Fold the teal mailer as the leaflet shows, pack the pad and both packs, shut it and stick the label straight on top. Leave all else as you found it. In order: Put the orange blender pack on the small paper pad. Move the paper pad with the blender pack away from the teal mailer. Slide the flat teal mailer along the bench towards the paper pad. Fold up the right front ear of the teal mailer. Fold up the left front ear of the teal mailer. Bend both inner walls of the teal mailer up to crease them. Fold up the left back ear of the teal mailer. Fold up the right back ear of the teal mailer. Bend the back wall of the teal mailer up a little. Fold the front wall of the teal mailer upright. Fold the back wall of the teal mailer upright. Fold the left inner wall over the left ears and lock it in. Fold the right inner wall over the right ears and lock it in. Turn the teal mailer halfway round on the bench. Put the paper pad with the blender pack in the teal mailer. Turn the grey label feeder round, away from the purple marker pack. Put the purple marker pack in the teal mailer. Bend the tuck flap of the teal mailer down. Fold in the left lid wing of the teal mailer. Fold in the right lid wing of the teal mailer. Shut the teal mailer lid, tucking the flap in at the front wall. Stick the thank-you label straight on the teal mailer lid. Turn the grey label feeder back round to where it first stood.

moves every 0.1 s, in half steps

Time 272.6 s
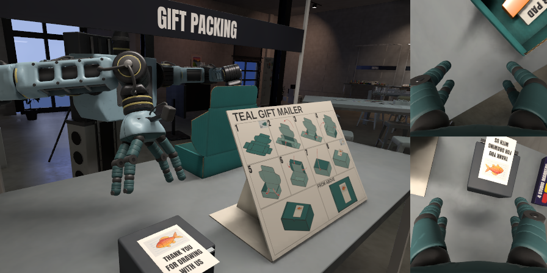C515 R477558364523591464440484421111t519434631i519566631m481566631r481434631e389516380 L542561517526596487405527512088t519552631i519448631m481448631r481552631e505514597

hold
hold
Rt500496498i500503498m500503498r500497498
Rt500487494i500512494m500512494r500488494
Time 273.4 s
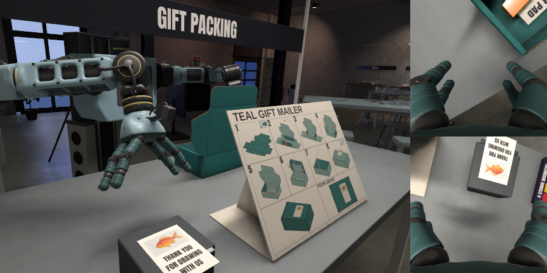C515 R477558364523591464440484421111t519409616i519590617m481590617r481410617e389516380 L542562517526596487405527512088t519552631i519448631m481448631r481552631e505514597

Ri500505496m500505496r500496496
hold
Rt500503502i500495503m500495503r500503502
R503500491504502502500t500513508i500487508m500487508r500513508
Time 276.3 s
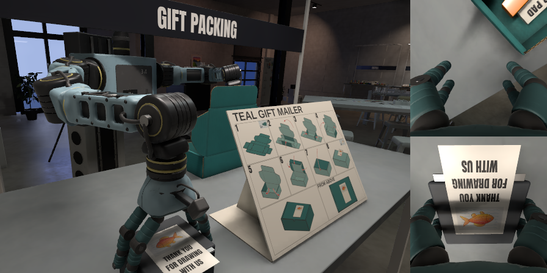C515 R489577339500600499424500435111t519429628i519573626m481573626r481429627e428522385 L541562517526596487405527512088t519552631i519448631m481448631r481552631e505514597

Rt500508504i500487506m500487506r500511505
Rt500509504i500485506m500485506r500513505
Rt500510504i500484507m500484507r500514506
Ri500482507m500482507r500515506
Rt500511504i500480507m500480507r500517506
Rt500512505i500479508m500479508r500519506
Rt500513505i500477508m500477508r500520506
Rt500514505i500476508m500476508r500521506
Rt500515504i500474508m500474508r500523506
Ri500473508m500473508r500524506
hold
R497514499
R497506499
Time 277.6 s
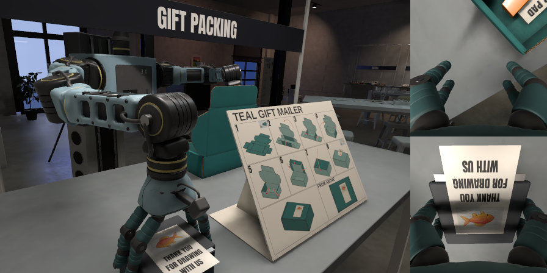C515 R489577339500600499424499435111t519431628i519573627m481573627r481431628e428522385 L542562517526596487405527512088t519552631i519448631m481448631r481552631e505514597

R497500499
R497494499
R498490501502494499500
R497490502502484499500
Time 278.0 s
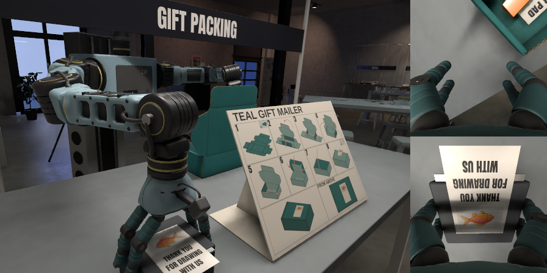C515 R489576339499600499424499435111t519431628i519573627m481572627r481431628e427522385 L542562517526596487405527512088t519552631i519448631m481448631r481552631e505514597

R494490506502472499500
R492490510501462497500
R493492514501454497500e480494492
R492492517503446498500
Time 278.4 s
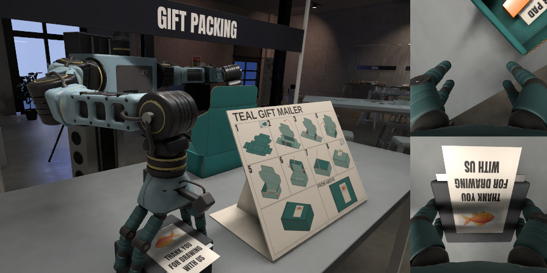C515 R488576340499600498433498426111t519433629i519572627m481571627r481432629e425522384 L542562517526596487405527512088t519552631i519448631m481448631r481552631e505514597

R494492516503450498500
hold
hold
R500492507503490498500
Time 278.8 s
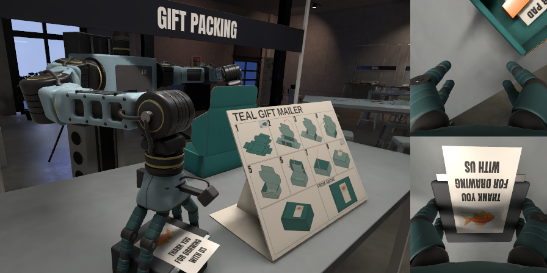C515 R487576341499600498452498413111t519433629i519572627m481572627r481432629e422521383 L541561516526596487405527512088t519552631i519448631m481448631r481552631e505514597

hold
hold
hold
R496494508503472498500
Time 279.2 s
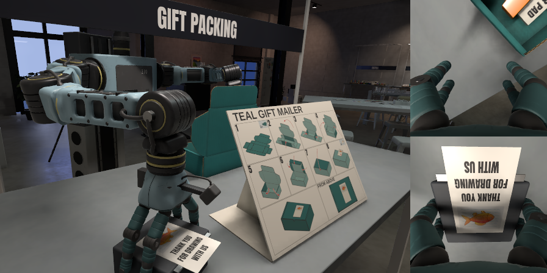C515 R488576342499600498454498411111t519433629i519572627m481571627r481432629e422522383 L542561517526596487405527512088t519552631i519448631m481448631r481552631e505514597

R492494513503446498500
R489494519503418498500
R489494527504404499500
R490494531504392499500
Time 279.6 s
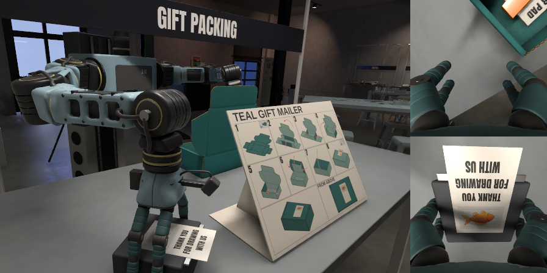C515 R486576343500600498488498401111t519434629i519573627m481571627r481432629e419522382 L541561516526596487405527512088t519552631i519448631m481448631r481552631e505514597

R489494537506384501500
R487494538506378501500e477494494
R485494539504376502500
R486496536503376501500t499511504i500473508
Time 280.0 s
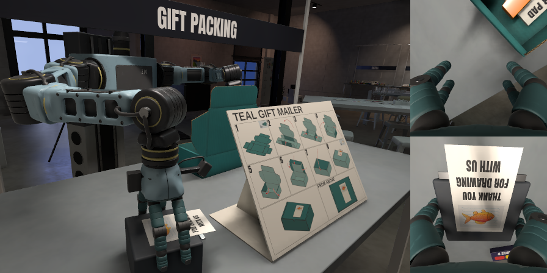C515 R485575348500600499551499414111t519435630i519572627m481571628r481433629e414521381 L542562517526596487405527512088t519552631i519448631m481448631r481552631e505514597

R482498534501380502500t499508503i500477507m500480506r500518505
R481498529500384500500t499507503i500479507m500483506r500517505
R482500527500390500500
R483500526500398500500
